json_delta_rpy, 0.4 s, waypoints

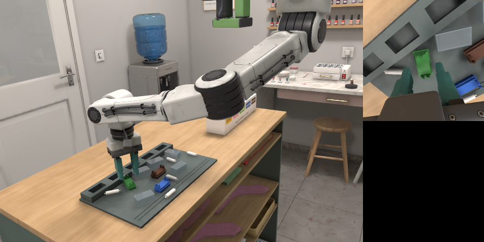R 616 453 59, 0 0 -100, -16 -99 0, 40. Base. Camera -157 830 531, 74 -58 -35, -63 -77 -6

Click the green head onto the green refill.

{"arm": {"position": {"x": 1.6, "y": 0.0, "z": -35.6}}, "base": {"forward": 0.1, "left": 0.0, "turn_left": 0.0}}
